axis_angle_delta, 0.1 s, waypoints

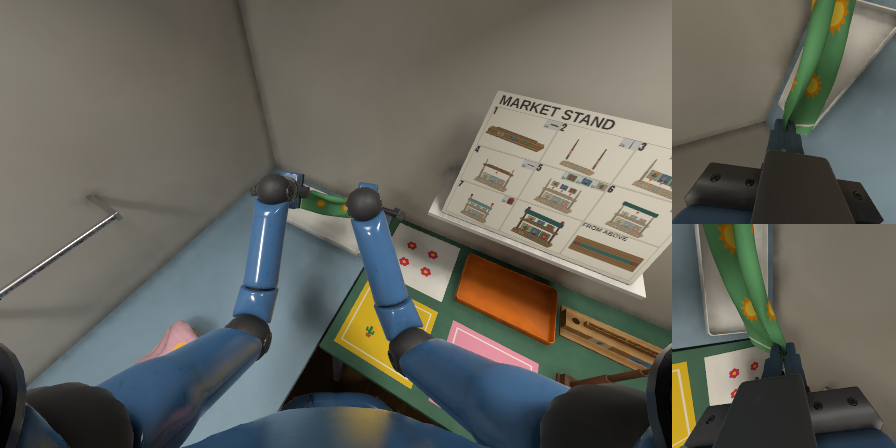R 646 -92 289, 71 -15 -69, 67 -15 73, 9. L 688 107 289, 71 -14 -69, -67 16 -72, 4. Base. Head 0 52. Camera 106 0 856, 62 0 -78, 0 -100 0

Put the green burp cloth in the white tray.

right position: 5.8 0.0 -0.3; rotation: 0.04 -0.35 -0.94 9.6; gripper: 0.0
left position: 9.0 -0.8 -0.3; rotation: 0.05 -0.36 -0.93 9.9; gripper: 0.0
base: 0.0 0.0 0.0
head: 0.0 0.2
